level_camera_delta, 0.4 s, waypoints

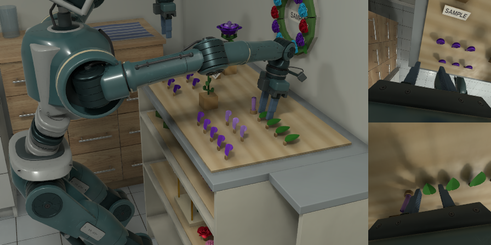R 247 677 1403, -20 98 -7, 33 0 -94, 43. L -76 534 1815, 0 100 0, 32 0 -95, 46. Base. Camera 713, -1 45 89, 100 2 0

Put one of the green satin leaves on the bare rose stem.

R500502499500500500482 L500500500
